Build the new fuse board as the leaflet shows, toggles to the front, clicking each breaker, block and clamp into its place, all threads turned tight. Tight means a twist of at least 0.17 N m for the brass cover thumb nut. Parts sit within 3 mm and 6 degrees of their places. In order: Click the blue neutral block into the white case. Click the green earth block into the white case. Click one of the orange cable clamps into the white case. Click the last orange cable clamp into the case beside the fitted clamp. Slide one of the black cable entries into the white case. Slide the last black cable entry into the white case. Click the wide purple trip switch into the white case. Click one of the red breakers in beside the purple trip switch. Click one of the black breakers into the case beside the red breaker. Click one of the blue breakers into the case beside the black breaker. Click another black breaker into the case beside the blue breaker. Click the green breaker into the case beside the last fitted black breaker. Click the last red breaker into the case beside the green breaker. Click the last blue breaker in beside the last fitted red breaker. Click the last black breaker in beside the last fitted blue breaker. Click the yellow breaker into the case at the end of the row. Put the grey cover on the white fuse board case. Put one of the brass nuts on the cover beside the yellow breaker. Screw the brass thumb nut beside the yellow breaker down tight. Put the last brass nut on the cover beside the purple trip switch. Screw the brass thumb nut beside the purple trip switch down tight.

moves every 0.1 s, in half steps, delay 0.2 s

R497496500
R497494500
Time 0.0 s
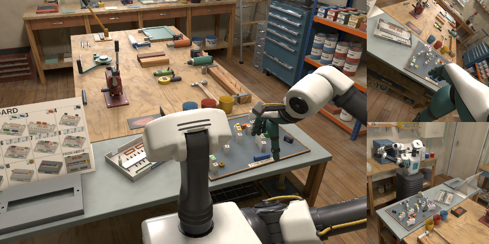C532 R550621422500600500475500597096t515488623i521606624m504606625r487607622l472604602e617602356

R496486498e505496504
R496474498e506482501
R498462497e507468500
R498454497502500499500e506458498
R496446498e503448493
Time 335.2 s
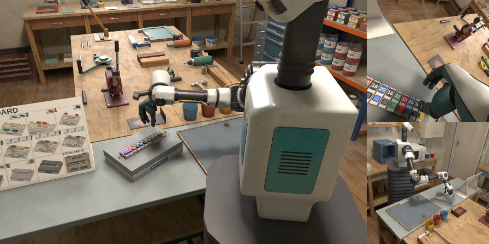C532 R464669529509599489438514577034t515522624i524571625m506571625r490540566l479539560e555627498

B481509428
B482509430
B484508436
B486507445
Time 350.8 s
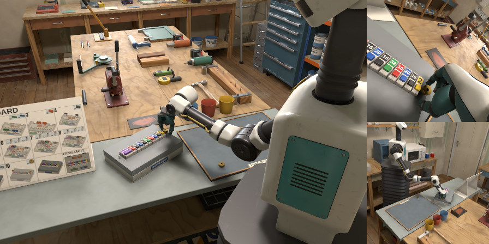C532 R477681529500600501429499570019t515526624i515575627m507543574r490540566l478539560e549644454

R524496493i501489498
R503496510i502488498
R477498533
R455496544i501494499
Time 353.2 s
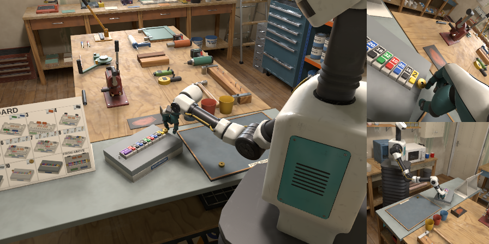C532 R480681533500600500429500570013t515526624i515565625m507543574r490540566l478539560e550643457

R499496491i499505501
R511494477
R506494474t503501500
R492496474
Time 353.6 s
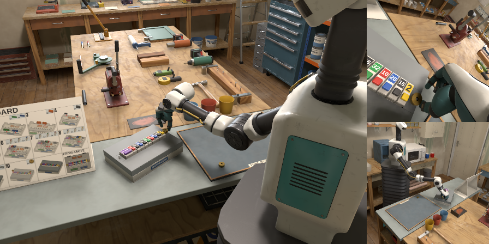C532 R474681537500600500429500570015t513525624i515567625m507543574r490540566l478539560e544637459

R482498474t504501500
R497498468
R516498464t506504500
R528496480
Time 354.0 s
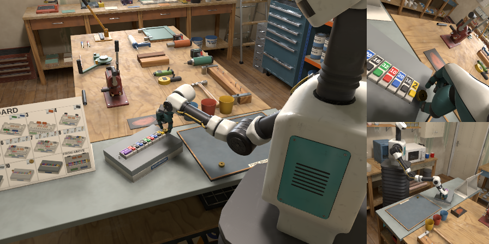C532 R474681533500600500429500570018t512522625i515568626m507543574r490540566l478539560e545640457

R526496499t499501500
R526498506t498499500i500496499
R530498504t498499500i500493498
R529498496i501491498
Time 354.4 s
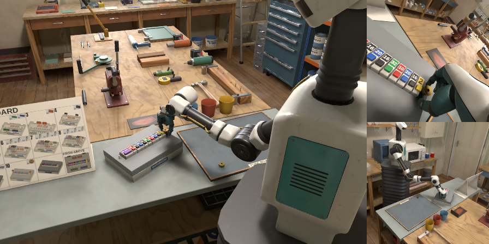C532 R477681529499600501429499570018t517526625i515574627m507543574r490540566l478539560e549644454

R523498494i501489498
R501496512i502489498
R478496535i502490499
R455496544i501494499
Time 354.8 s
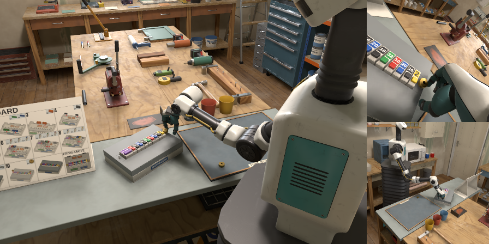C532 R482681530500600501429499570017t515525624i514572625m507543574r490540566l478539560e553645455

R451496535i500501501
R472496512i499505501
R499494491
R511496477
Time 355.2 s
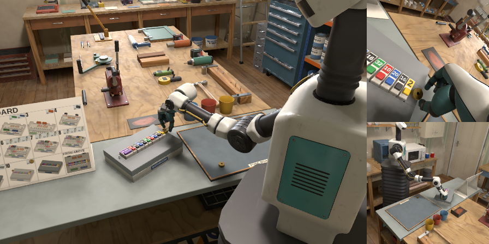C532 R475681537500600500429500570014t515525625i516563624m507543574r490540566l478539560e544638459

R506496474t503502500
R492496474
R481496477t503501500i500501500
R491496480
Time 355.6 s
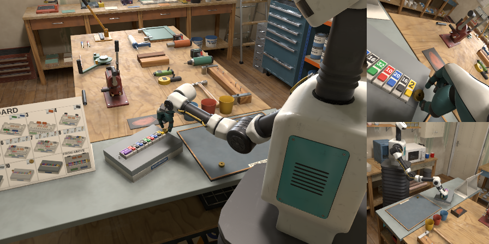C532 R475681535500600500429500570016t513525624i515567625m507543574r490540566l478539560e545640458

R506496484t506504499
R513496491t505506499
R509496496
Rt499500500
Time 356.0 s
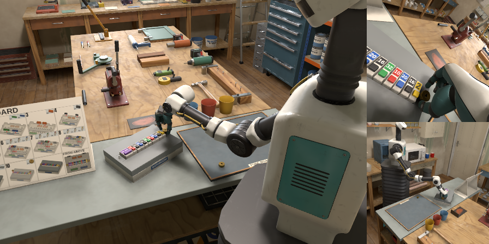C532 R474681531500600500429500570017t515524625i515568625m507543574r490540566l478539560e545641456

Rt498499500
hold
R503496490
R509496481
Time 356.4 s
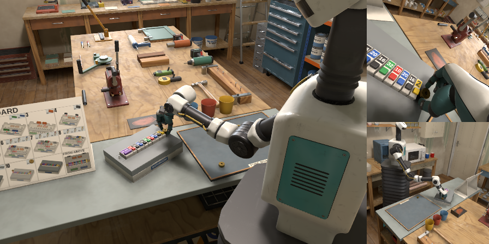C532 R475681531500600500429500570015t516526624i515568625m507543574r490540566l478539560e546642455

R513496481
R515496494
R520498503i500495499
R525498504i500492499
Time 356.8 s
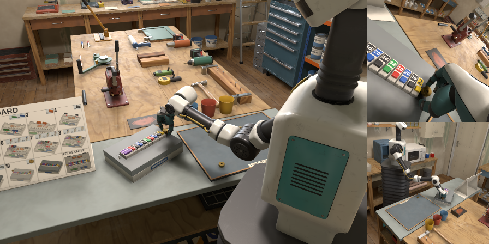C532 R476681529500600501429499570017t516526624i515573626m507543574r490540566l478539560e548644454

R529498499i500491499
R529498492i501489499
R514498500i501488498
R490498524i502489498
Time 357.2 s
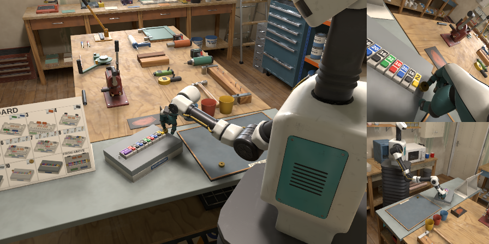C532 R480681530500600501429499570018t516526624i514574626m507543574r490540566l478539560e552645455

R466496541
R450494543i500499500
R459496524500500500500i499504501
R486496500i499505501
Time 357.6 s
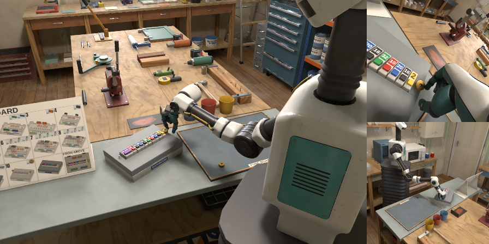C532 R479681534500600500429500570012t516526624i516563624m507543574r490540566l478539560e549642458

R506496481t501501500i500504501
R510494476t502502500
R499496474
R484496474t503501501
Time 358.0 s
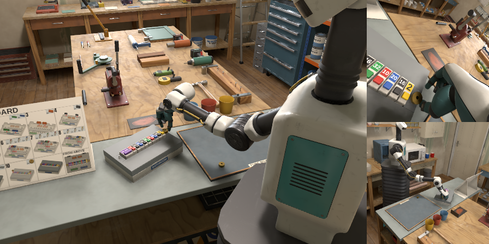C532 R475681537500600500429500570015t513525624i515567625m507543574r490540566l478539560e544638459

R488498472
R507496465t505503500
R524498471t506505499
R529496489t501502499
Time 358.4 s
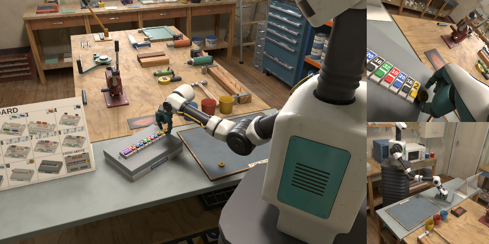C532 R474681532500600500429500570019t512522625i516568626m507543574r490540566l478539560e544640456

R527498503t499500500
R529498506t498499500
R530498501i500492498
R529498492i500490498
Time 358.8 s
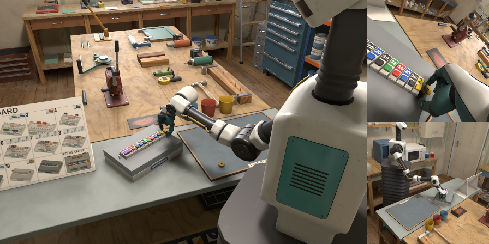C532 R477681529499600500429499570018t516526624i515574626m507543574r490540566l478539560e549644455

R512498499i500489498
R490498524i501489498
R466496541
R450496543i501498500
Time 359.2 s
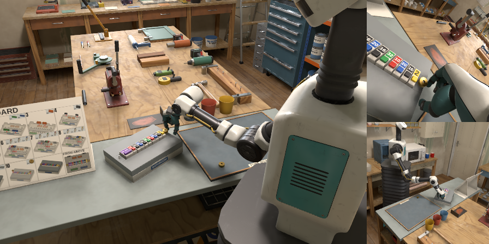C532 R482681530500600500429500570016t515526624i514570625m507543574r490540566l478539560e553645455

R459496524i500503501
R487496502i500505501
R507494483
R510494476
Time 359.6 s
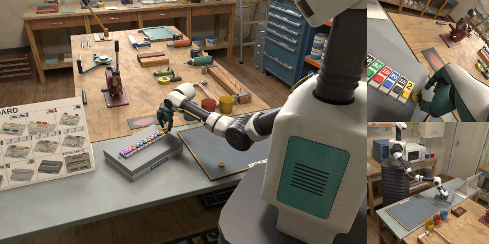C532 R474682538500600499429501570015t514524624i516564625m507543574r490540566l478539560e543637460

R499496474t503501500
R484496474
R488496469t504502500
R506496464
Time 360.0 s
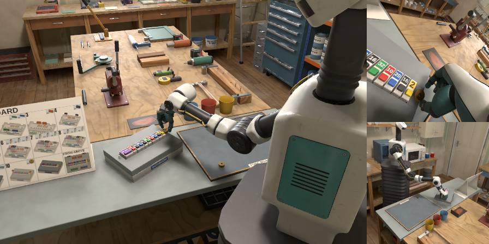C532 R475681534500600500429500570016t513525624i516568625m507543574r490540566l478539560e545640458

R524498471t505505500
R527498490t500501500
R527498503
R529498506t498499500i499494500
